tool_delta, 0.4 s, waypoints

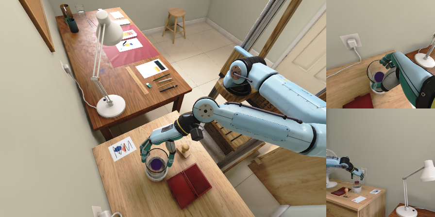R 14 510 142, -11 81 -57, -98 0 18, 70, tips 15 6 125, 20 90 125, 4 90 125, -13 84 122, -27 87 109. Camera 1500, 5 82 58, 100 -7 0

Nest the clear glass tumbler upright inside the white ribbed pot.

R496497502500500500485t502541492i500475498m501485498r500496500
